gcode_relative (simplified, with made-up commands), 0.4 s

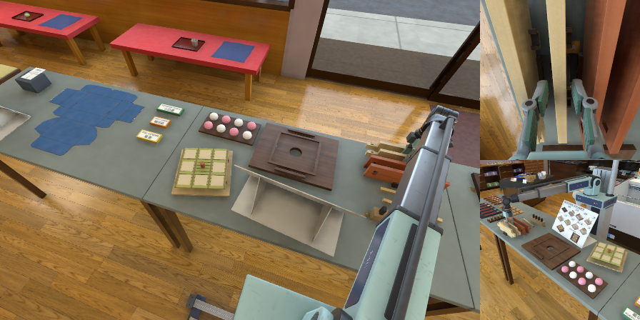R 870 -288 81, 0 0 -100, -100 -1 0, 34. Base. Camera 26 195 886, 57 20 -79, 33 -94 0

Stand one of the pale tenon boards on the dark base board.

G91 G1 X-0.1 Y-0.4 Z-3.6 A0.0 B0.0 C0.0 S33.4
